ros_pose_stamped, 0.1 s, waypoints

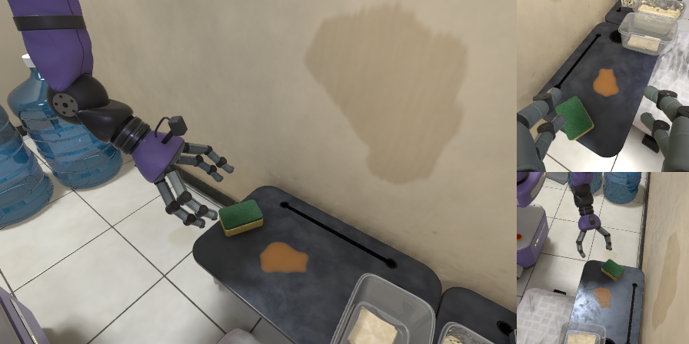R 472 -202 410, 38 -62 -68, -88 -48 -4, 96, tips 18 -56 147, 18 56 147, -18 56 147, -18 -56 147. Camera 249 -485 749, 60 48 -64, 62 -78 -1
pose: {position: {x: 0.4721, y: -0.2016, z: 0.4099}, orientation: {x: 0.785, y: -0.475, z: 0.352, w: 0.184}}
gripper: {position: 0.0963}
thumb: {thumb_x: 0.0184, thumb_y: -0.0564, thumb_z: 0.1467}
index: {index_x: 0.0184, index_y: 0.0559, index_z: 0.1468}
middle: {middle_x: -0.0184, middle_y: 0.0559, middle_z: 0.1468}
ring: {ring_x: -0.0184, ring_y: -0.0559, ring_z: 0.1468}

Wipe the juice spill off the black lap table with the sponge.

pose: {position: {x: 0.5002, y: -0.1900, z: 0.3890}, orientation: {x: 0.826, y: -0.415, z: 0.347, w: 0.159}}
gripper: {position: 0.0962}
thumb: {thumb_x: 0.0184, thumb_y: -0.0569, thumb_z: 0.1462}
index: {index_x: 0.0184, index_y: 0.0559, index_z: 0.1467}
middle: {middle_x: -0.0184, middle_y: 0.0559, middle_z: 0.1467}
ring: {ring_x: -0.0184, ring_y: -0.0559, ring_z: 0.1467}
